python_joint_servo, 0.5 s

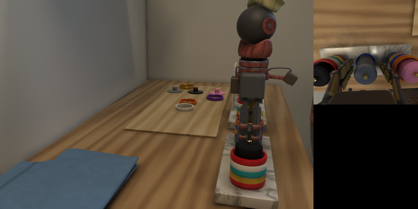R joints -36 18 43 97 1 22 41, 422 285 65, 0 0 -100, -10 -99 0, 84. Torso joints 316. Base. Camera 505 1030 372, 17 -95 -27, -98 -18 -1
arm.servo_j([-0.625, 0.315, 0.746, 1.695, 0.012, 0.382, 0.714])
arm.gripper.move(0.084)
torso.move(0.316)
base.move(0.000, 0.000, 0.000)

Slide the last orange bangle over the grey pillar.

arm.servo_j([-0.608, 0.169, 0.676, 1.769, 0.010, 0.520, 0.717])
